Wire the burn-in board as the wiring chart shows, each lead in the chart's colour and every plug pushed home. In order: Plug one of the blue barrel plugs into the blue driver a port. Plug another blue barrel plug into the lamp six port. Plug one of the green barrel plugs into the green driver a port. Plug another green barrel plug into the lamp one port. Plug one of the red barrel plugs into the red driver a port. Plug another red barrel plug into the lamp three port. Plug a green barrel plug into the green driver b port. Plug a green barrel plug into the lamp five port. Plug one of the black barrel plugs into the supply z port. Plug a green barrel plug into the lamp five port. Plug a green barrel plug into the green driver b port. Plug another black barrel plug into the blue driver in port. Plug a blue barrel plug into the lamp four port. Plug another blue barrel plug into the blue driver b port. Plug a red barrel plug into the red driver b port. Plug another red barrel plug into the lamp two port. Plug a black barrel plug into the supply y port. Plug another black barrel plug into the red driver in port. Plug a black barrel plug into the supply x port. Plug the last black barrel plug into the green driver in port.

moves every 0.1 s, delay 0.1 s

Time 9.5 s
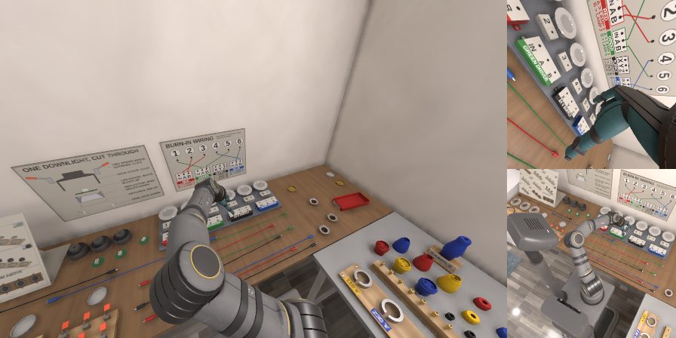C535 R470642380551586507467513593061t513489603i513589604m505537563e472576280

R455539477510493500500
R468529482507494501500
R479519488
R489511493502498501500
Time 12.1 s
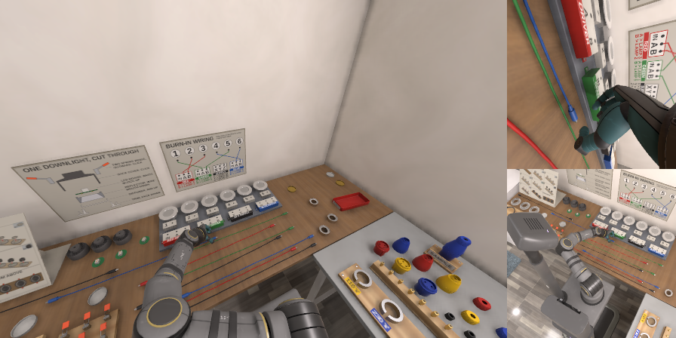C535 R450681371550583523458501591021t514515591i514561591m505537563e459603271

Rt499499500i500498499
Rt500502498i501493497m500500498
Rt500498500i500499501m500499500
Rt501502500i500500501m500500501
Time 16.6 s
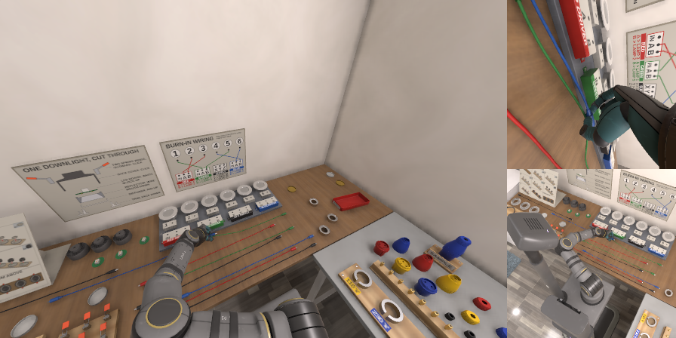C535 R451678370549584523457500590001t515529591i516549592m505538553e459600270

R515482506500500501500
R522474509502503507500
R527469510503507513500
R530467511504511518500
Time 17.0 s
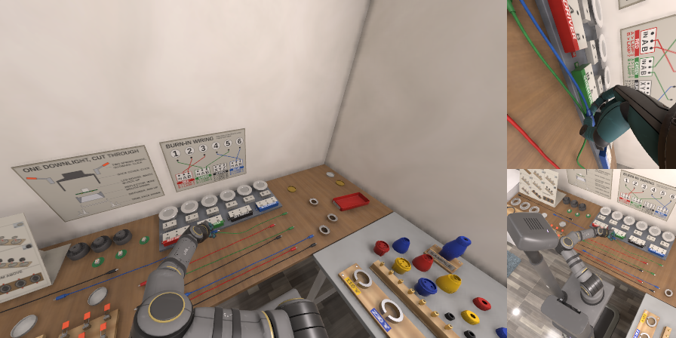C535 R455673372547585523458498591001t515530591i516549592m505538553e461596271

R531467511504512520500
R532468512504513521500
R533470513504513522500
R536475514504513522500
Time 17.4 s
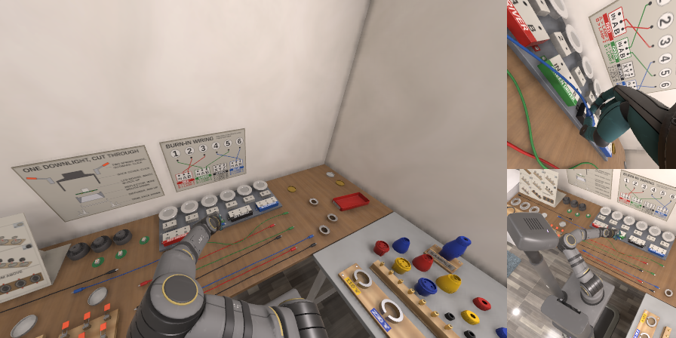C535 R463663375530593523472486595001t515530591i516549592m505538553e466583273

R539481515504513522500
R541488517504513522500
R542493518504513522500
R542496519504513522500
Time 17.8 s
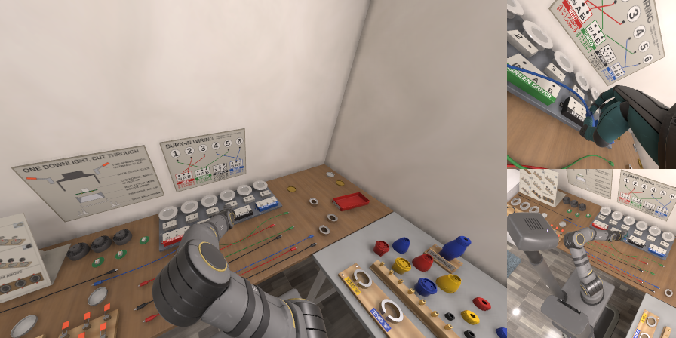C535 R475658379511597524490477597001t515530591i516549592m505538553e477571280

R542498519504513522500
R542498519505512522500
R542498519505512522500
R541498519505512522500
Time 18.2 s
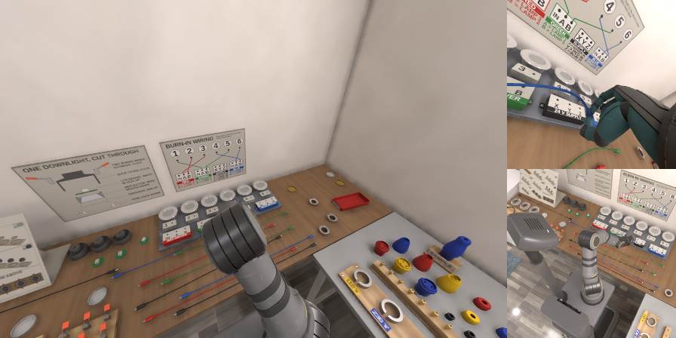C535 R487657385492596528509473596001t515530591i516549592m505538553e491563293

R541498519504513522500
R542499519504513522500
R542500519504513523500
R542500519505513523500
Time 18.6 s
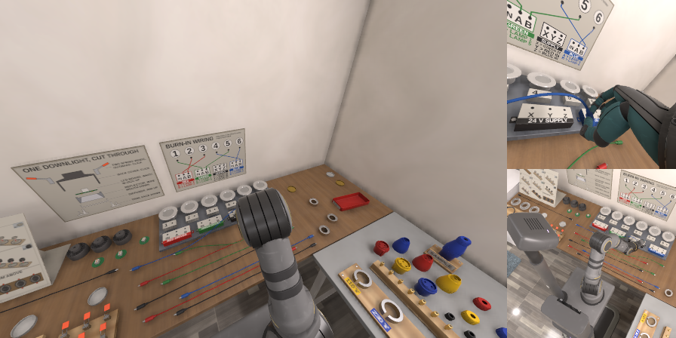C535 R499657391475590535529473592001t515530591i516549592m505538553e503561301

R542501519505513523500
R542500519504513522500
R542501519504512522500
R541501521504512522500
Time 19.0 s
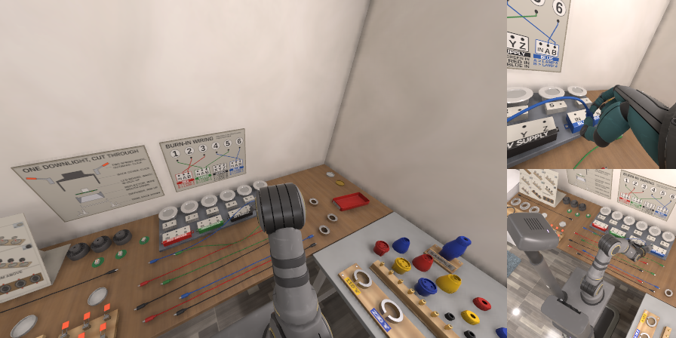C535 R511657397459580544547478585001t515530591i516548592m505538553e512563308

R538501523505513522500
R530500529505513522500
R519501535504513522500
R505501543504511519500
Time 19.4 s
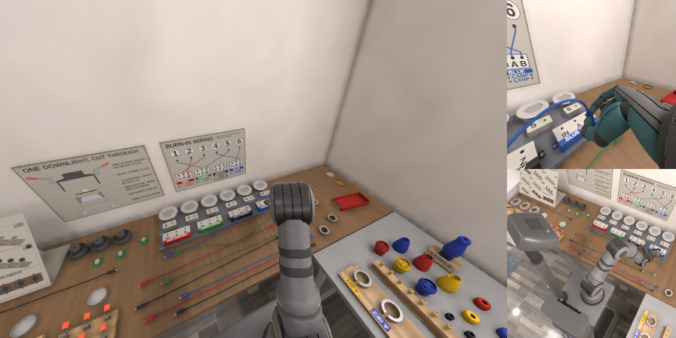C535 R524658402448567553562487577001t514530591i516548592m505538553e521568310

R493503549503509515500t502510495i501491495
R484511551t502511494i501489494
R481520549t502513492i501488492
R484529536t502515491i501486491
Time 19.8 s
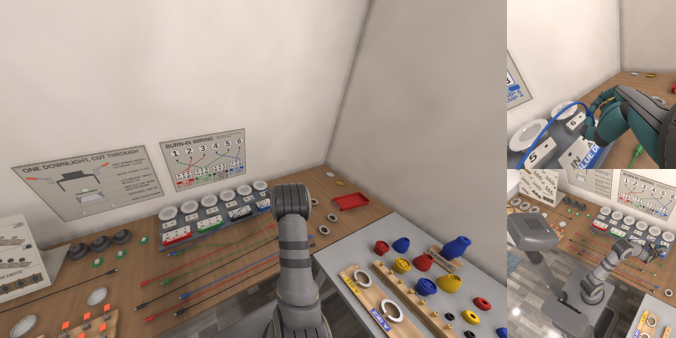C535 R522659417443557560570495571001t514530590i517548592m505538553e523576318

R489533522t503516490i502485489
R494531510t503518489i502483488
R497526504t504516490i503484489e493521511
R499516502t503512493i503488493m500501499
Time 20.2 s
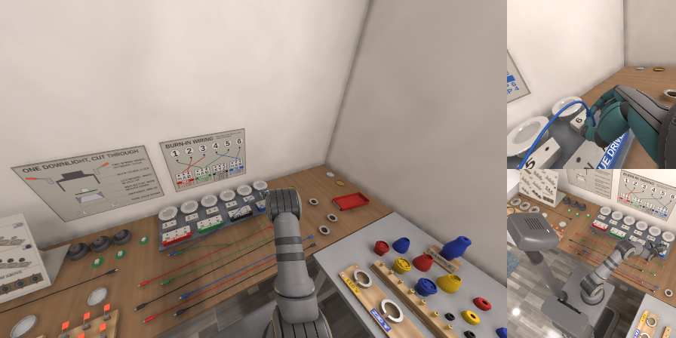C535 R519669424443556560570495571001t514530591i515548592m505538553e521586325

Rt502509495i501492495
R500503500
hold
Rm500499500
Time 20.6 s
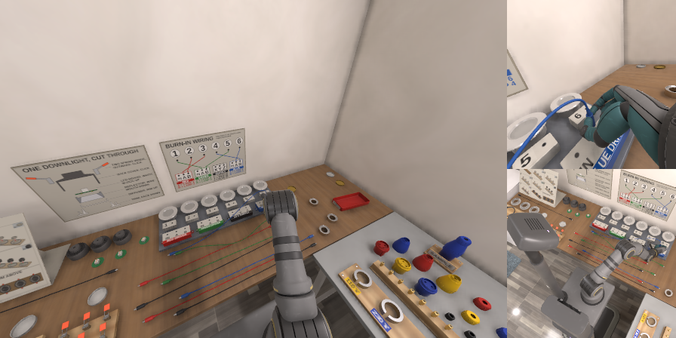C535 R519672424443556560570495571002t514529590i515549592m505539552e520589327

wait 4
R499500500
hold
hold
hold
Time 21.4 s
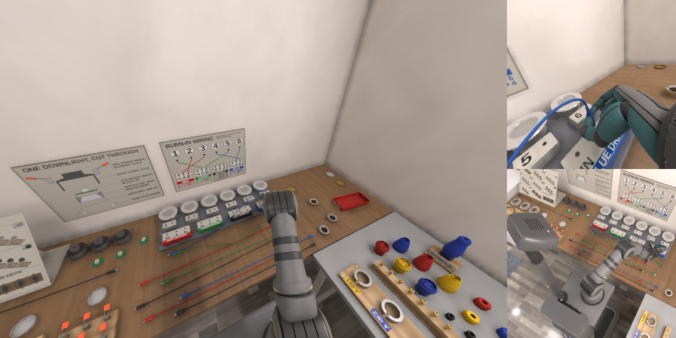C535 R518672424443556560570495571001t514529590i515549592m505538552e520589327

hold
R501502499501500502500
R501505498501500503500
R501507498
R501508499
R501507500
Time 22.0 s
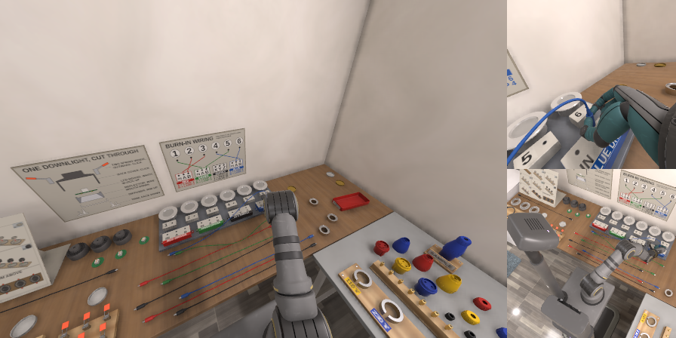C535 R518673424442554561571496571001t514529590i515549592m505538552e520590327

R500506500
R500505500
R500504500
R500504500i502490494
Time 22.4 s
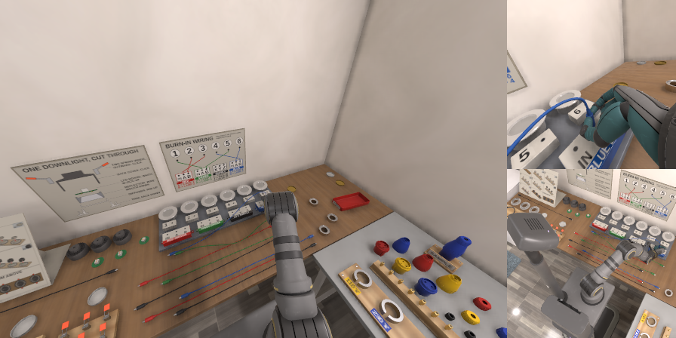C535 R518675424442554561571496571001t515529590i515549592m505538552e520592328

Rt501511494i503489493
Rt501513493i503487492
Rt501515492i503486491
Rt501517491i503484490
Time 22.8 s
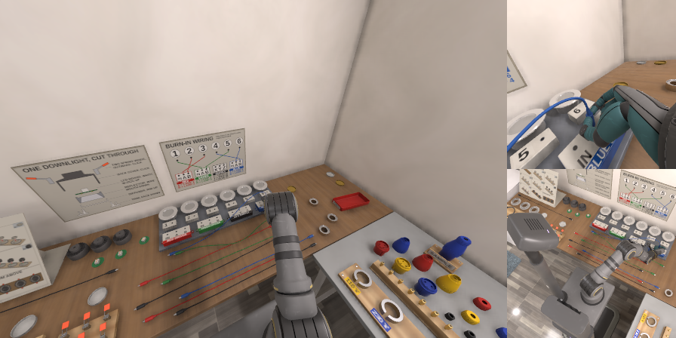C535 R518676424442554561571496571001t515529590i515549592m505538552e520592329

Rt502518489i504483488
hold
Rt501518489
hold
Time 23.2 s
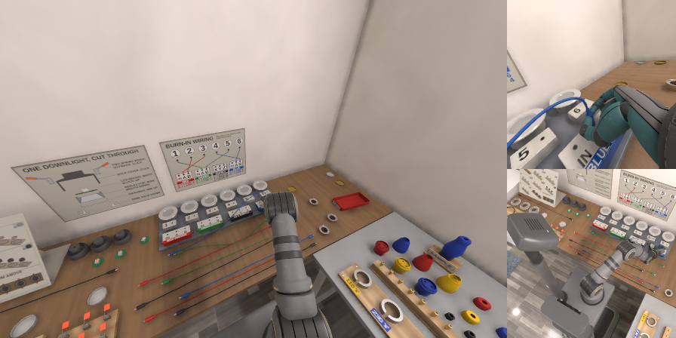C535 R517674428442554561571496570001t515529590i516549592m505538552e518590332

hold
R500502500500500500500t502520488i504481487
R500503500t502521486i505480485
R499505499
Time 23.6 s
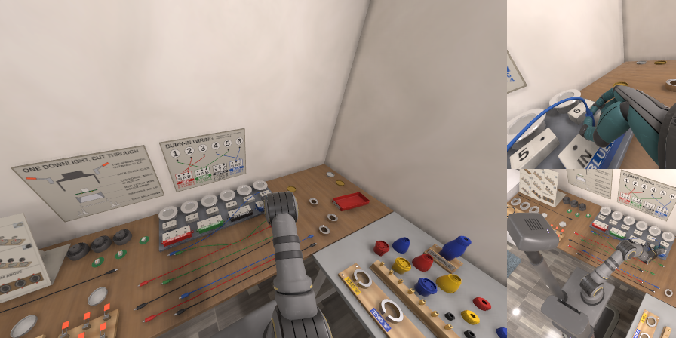C535 R518676424442554561571496571001t515530590i515549592m505538552e520592329

R499506499
R499508499500500500500
R499509499
R499510499
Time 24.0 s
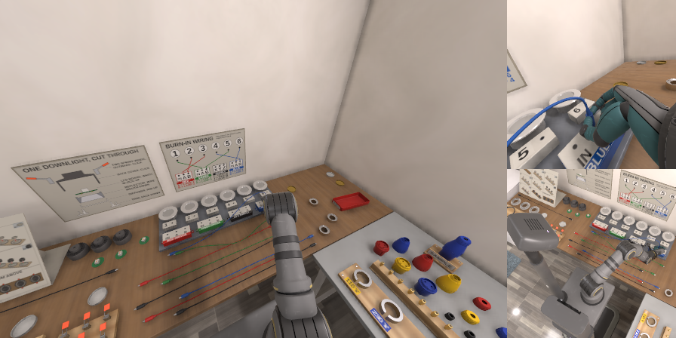C535 R518676424442553561571495571001t515530590i515549592m505538552e520593329

R499512499
R499513500
R499513500
hold
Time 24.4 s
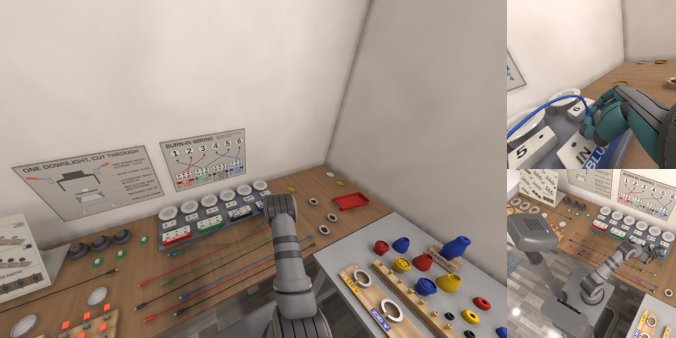C535 R516676428442553562571495570001t517530590i515549592m505538552e518592333

hold
R499504499
R499502499
hold
hold
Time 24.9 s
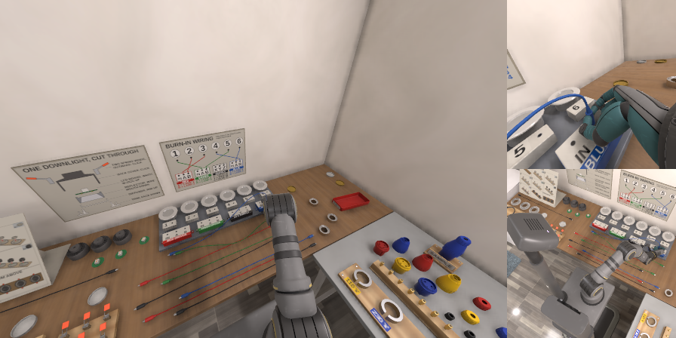C535 R518678424442553562571495571000t517530590i515549591m505538552e520595330

R499502499
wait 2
R499501499t499511494i502488493
R500500499t501500500i500499500
Rt500499500i500501500
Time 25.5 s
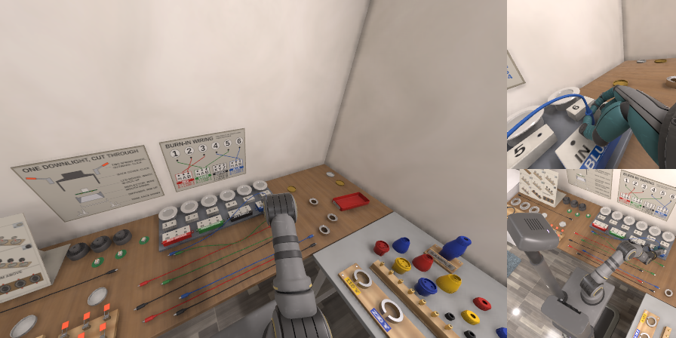C535 R518678424442554561571495571000t517530590i517549592m505538552e520594329

R500498499t500498500i498502500
R501491494t499497500i499502500
R501482487i499502500
R493472477500499500500t499495500i499505499m500499504
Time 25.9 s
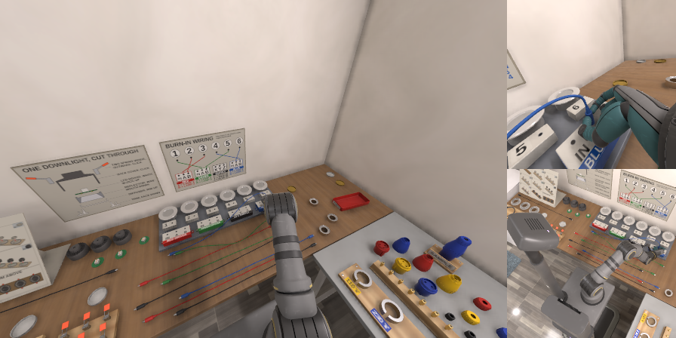C535 R519677423442554561571496571005t517528590i515552592m505538552e520593329

R482467468500496499500t499496500i499505498m500498506
R468468462499491497500t498497500i499503499m500499507
R457471460498485495500m500500505
R449476460498480493500m500501504
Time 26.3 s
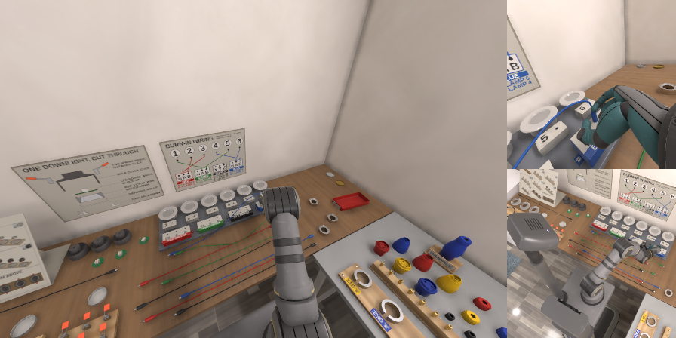C535 R513668413440555558567495574010t515524590i514557591m505536559e519583323

R445481460498478492500i500499500
R442485461498477492500m500500502
R441487461498477492500e488479477
R440490462497477492500
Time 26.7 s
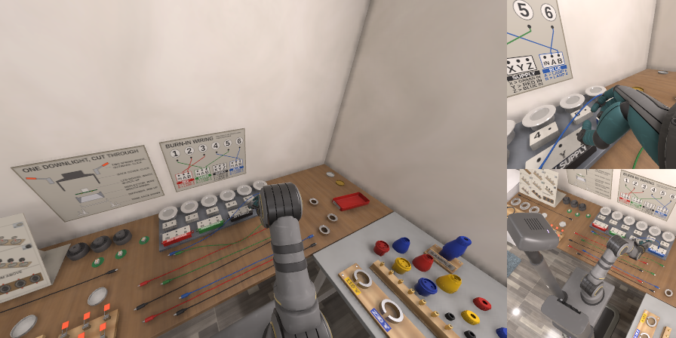C535 R496662400434561543548492587010t515523590i514556591m505536562e517573315

R440493462497477492500
R440496463497477491500
R440497463498477492500
R439499463498477492500
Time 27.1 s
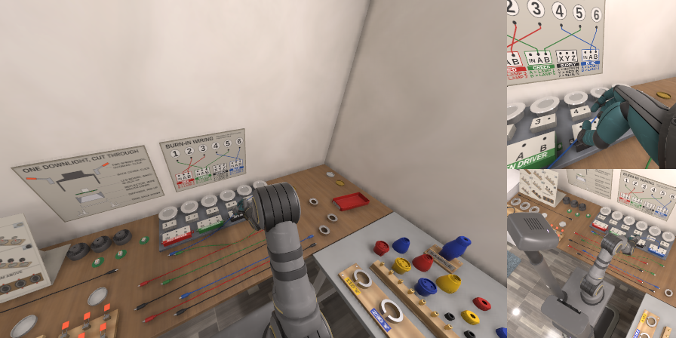C535 R475659392431568525526491596010t515523590i514556591m505536562e511567313

R439502463498477492500
R440504463498478492500
R440507463497478492500
R441510463497478492500
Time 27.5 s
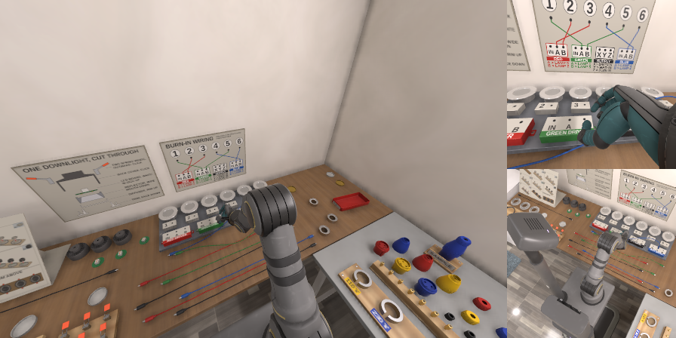C535 R456660380434575507501492600010t515523590i514556591m505536562e507565309

R442514463497478491500
R443519464498478491500
R445525464498478492500e478516508
R450532467498479493500e476522512
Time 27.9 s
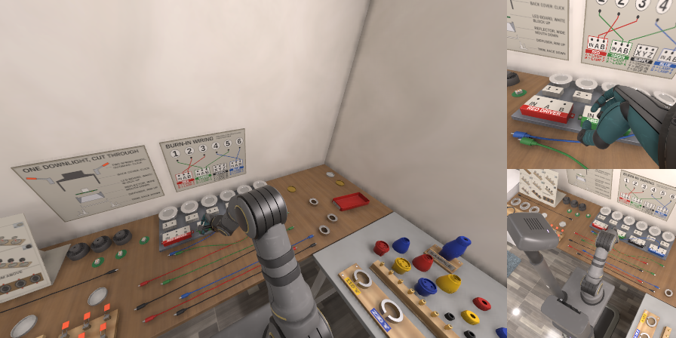C535 R438664368442581490477495597010t515523590i514556591m505536562e503567309

R456538471498482494500
R467539477499487496500
R478537484
R488531491500497499500
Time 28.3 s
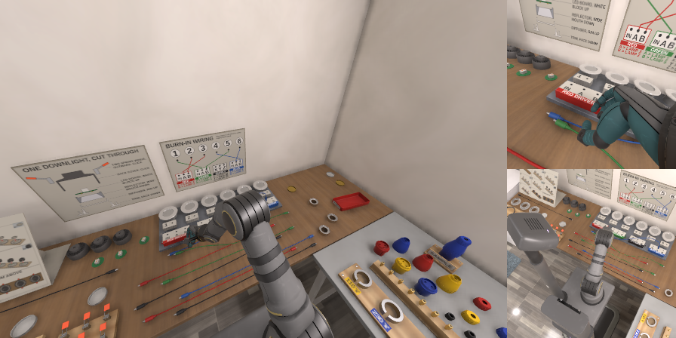C535 R425676359450584478459499591010t515523590i514556591m505536562e495574313

R494525496
R498516498
hold
hold
